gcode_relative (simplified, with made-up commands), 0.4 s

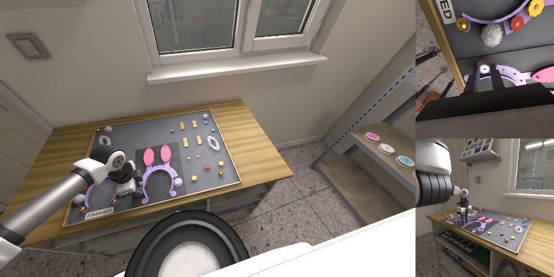R 539 184 31, 1 0 -100, 100 6 1, 24. Base. Camera 245 -21 598, 63 -17 -75, -26 -96 0

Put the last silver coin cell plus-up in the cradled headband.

G91 G1 X0.0 Y-0.1 Z4.7
